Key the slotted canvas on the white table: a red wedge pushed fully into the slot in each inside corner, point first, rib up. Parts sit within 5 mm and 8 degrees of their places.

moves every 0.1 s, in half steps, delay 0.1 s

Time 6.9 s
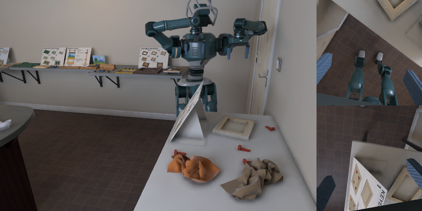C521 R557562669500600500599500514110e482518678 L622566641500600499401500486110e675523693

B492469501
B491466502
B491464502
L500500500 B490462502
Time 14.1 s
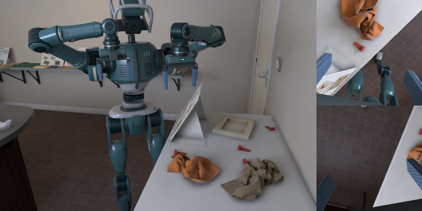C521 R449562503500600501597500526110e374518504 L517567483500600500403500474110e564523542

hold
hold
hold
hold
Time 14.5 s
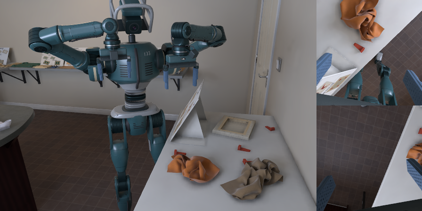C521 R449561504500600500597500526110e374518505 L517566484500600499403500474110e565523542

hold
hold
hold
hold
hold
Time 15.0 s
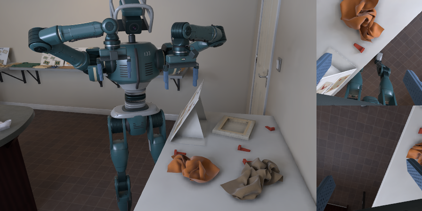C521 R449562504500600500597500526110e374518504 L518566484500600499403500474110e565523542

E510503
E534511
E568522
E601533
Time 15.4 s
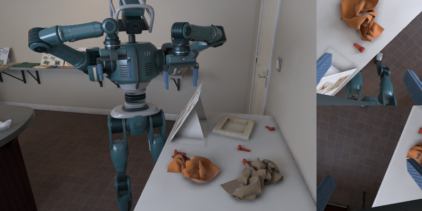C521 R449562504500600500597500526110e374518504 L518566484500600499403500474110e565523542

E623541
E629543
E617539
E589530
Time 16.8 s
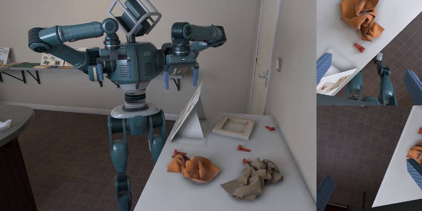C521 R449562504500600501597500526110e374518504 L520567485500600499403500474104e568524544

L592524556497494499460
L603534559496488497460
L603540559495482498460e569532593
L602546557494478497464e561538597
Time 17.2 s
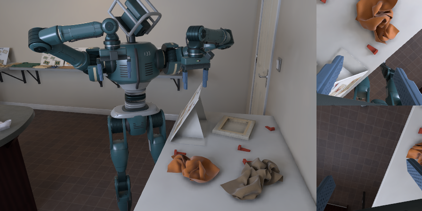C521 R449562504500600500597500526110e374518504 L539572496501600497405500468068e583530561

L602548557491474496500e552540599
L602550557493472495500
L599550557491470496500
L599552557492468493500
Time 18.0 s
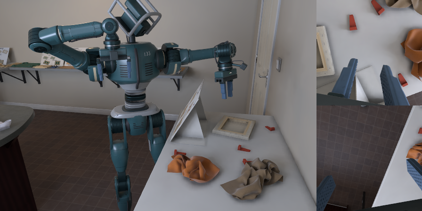C521 R449562504500600501597500526110e374518504 L581594520513598486428499431036e594551602

L601552556491462487500
L602554557493460486500
L603554559493460486500
L603554559493458486500e481530550
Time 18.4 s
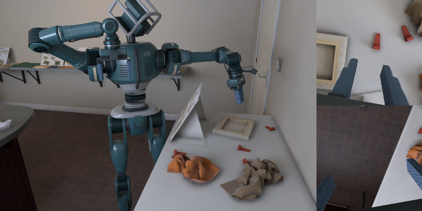C521 R449562504500600500597500526110e374518504 L602605532525596485450500414036e591558616

L601552560494458485500
L601552560496458484500
L602554562496458484500
L602552562498458483500
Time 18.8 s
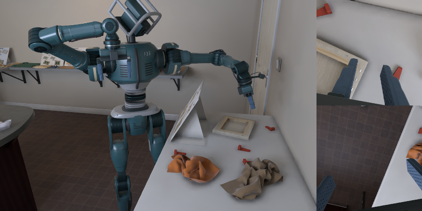C521 R449562504500600500597500526110e374518504 L624616544538592492478500402036e589562623

L600552563498458483500e500500500
L599554561501460484500e503502489
L599556561501460484500e510490477
L596558558501462484500e517478459
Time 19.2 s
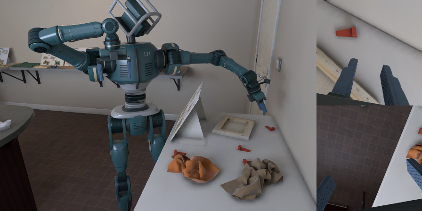C521 R449561504500600500597500526110e374518504 L645628558549587504508500400036e589561621

L589564555502466486500e519478445
L571568542502478490500
L551568528
L527556513499498498500
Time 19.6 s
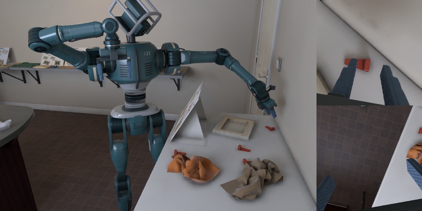C521 R449562504500600500597500526110e374518504 L662642568554583516528500404036e593558610

L508536503
L501518497
hold
hold
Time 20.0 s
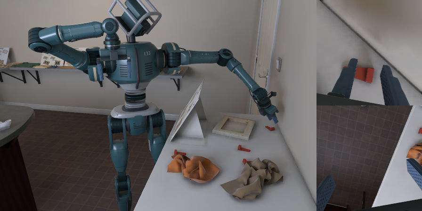C521 R449562504500600500597500526110e374518504 L664649569554583516529500404036e594559606

hold
hold
L497506495
L494514489500498500500
L493526486501496502500
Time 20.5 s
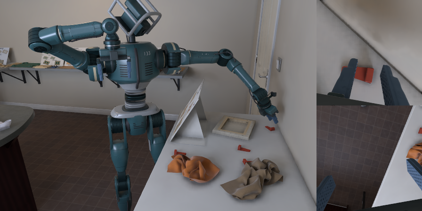C521 R449562504500600500597500526110e374518504 L664649569554583516529500404036e594559604

L494536488501496502500e500514466
L495538491e500520473
L496534497
L497520499
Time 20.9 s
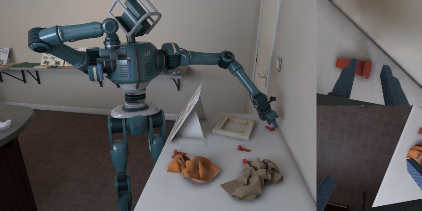C521 R449561504500600500597500526110e374518504 L663656567553583517531500405036e594562598

L499510498500500500464
L500506500
L500506500
L500504500
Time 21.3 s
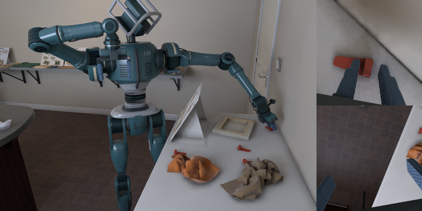C521 R449562504500600500597500526110e374518504 L662659566553583518531500405020e594563597

hold
hold
hold
L500494500
L500484500
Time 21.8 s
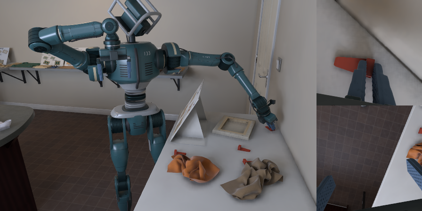C521 R449562504500600500597500526110e374518504 L662659566553583518531501405011e594563597

L500466500
L500454500
L500454500
L500462500
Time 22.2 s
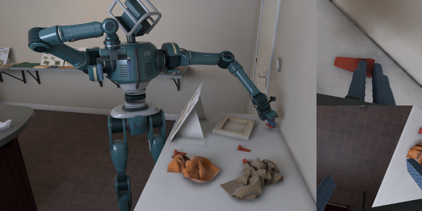C521 R449562504500600500597500526110e374518504 L662652566553583517531500405011e594560603

L501478502
hold
hold
hold
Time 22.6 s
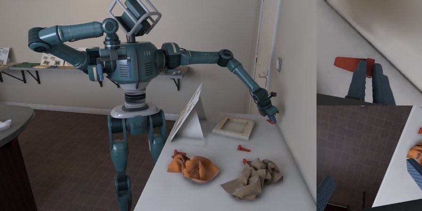C521 R449562504500600500597500526110e374518504 L662648566553583517531500405011e594559605

L479492502500496500507
L455484505500486500500
L424480510499458498500
L403482517499430498500
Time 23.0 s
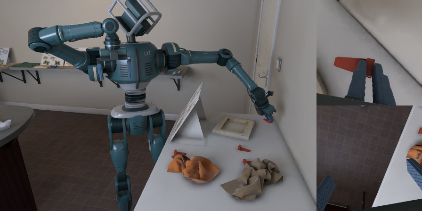C521 R449561504500600500597500526110e374518504 L654645568550583524543500410011e593558608

L397488518500414500500
L400494516500408500500
L401500513503406501500
L401504513503406501500
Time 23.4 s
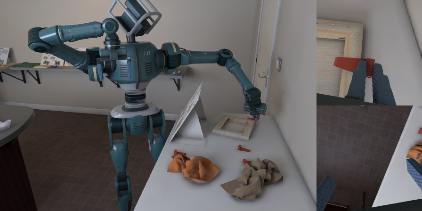C521 R449562504500600500597500526110e374518504 L633643571527583549588499453011e594559604

L397510511500408500500
L395516510500410500500
L400526507500424500500
L411532506500442500500
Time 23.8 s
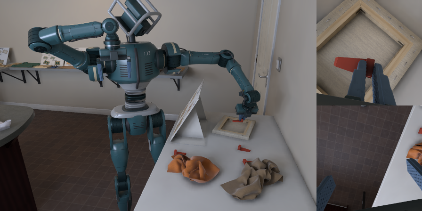C521 R449562504500600500597500526110e374518504 L612647573494583555599499512011e594560602

L437530504500466500500
L463524503
L485514501
hold
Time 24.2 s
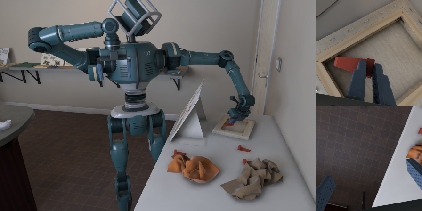C521 R449562504500600500597500526110e374518504 L603652574486583554596499527011e594561602

hold
hold
L495516496498500501509
L492532493497502504500
L493538495497502504509
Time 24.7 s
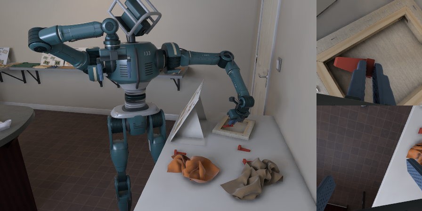C521 R449562504500600500597500526110e374518504 L602655573485583553597501526011e594562600

L498532496498500501509
L499522498499500498509
L500516500e501500488
L500510500500502500509e501498488
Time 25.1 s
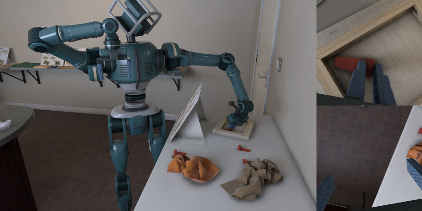C521 R449562504500600500597500526110e374518504 L601660572485584553597501526012e594563597

hold
L500506500498500501500
hold
hold
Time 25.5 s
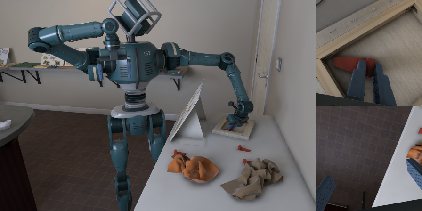C521 R449562504500600500597500526110e374518504 L601660572485583553597501526012e594563596

L500498500
L499490498
L494488497
L492492497
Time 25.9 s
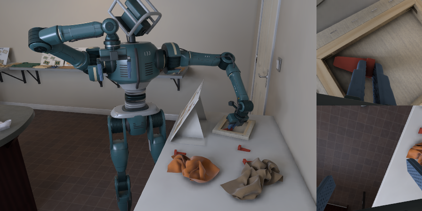C521 R449562504500600501597500526110e374518504 L601659572485584553597501526012e594562597

L495498498
hold
hold
hold
L492500497
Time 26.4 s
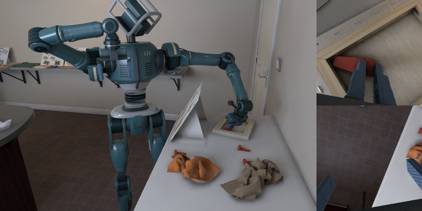C521 R449562504500600500597500526110e374518504 L600658572485584553597501526012e594562597

L482500496
L478500496
L479500495
L478500493
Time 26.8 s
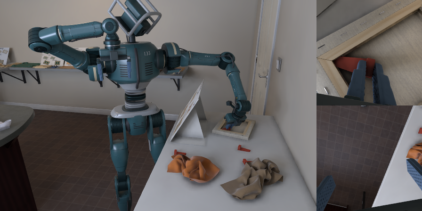C521 R449562504500600500597500526110e374518504 L597658571485584553597501526012e594562597

L478500493
L487500496
L495500498
hold
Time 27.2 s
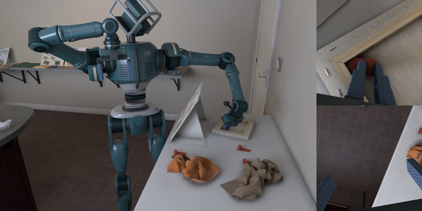C521 R449562504500600500597500526110e374518504 L593658570485584553597501526012e594562597

hold
L500500500500500500510
L500500500500500500507
hold
hold
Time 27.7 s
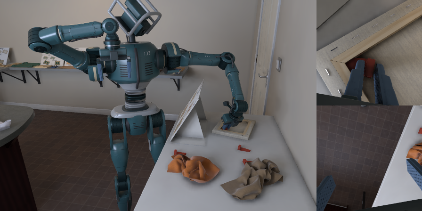C521 R449562504500600500597500526110e374518504 L593658570485584553597501526019e594562597

L500494500
L500482500
L497478499500500500540
L492484497500500500540
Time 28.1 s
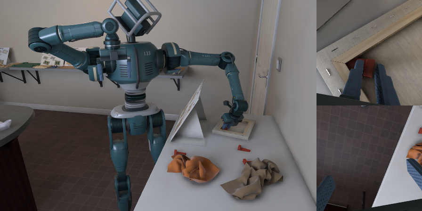C521 R449562504500600500597500526110e374518504 L593656570485584552597501526019e594561599

L485492497500500500540
L477496494500500500540
L472498494500500500540
L471500492500500500540
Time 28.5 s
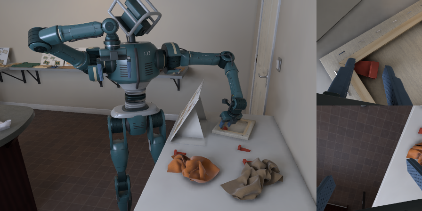C521 R449562504500600500597500526110e374518504 L590654569485584553597501526047e594561599

L474502493500500500540
L474502493500500500538
L479500495500500500533
hold
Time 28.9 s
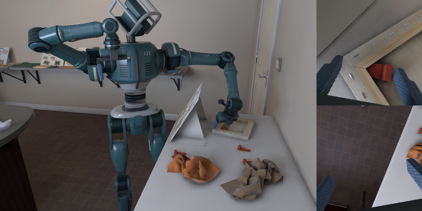C521 R449562504500600500597500526110e374518504 L584654568485584553597501526088e594562598

hold
hold
hold
hold
L500508500
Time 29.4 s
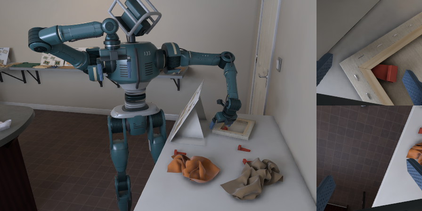C521 R449562504500600500597500526110e374518504 L583654567485584553597501526107e594562598

L500522500
L500528500
L500522500
L500512500
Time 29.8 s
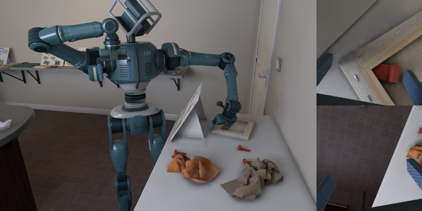C521 R449562504500600500597500526110e374518504 L583658567485584553597501526107e594563595

hold
hold
L500500500500500500474
hold
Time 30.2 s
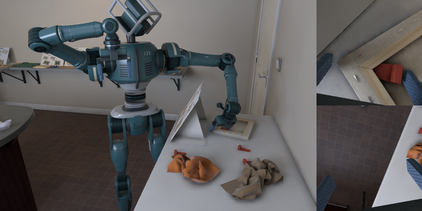C521 R449562504500600500597500526110e374518504 L583659568485584553597501526107e594563595

hold
hold
hold
hold
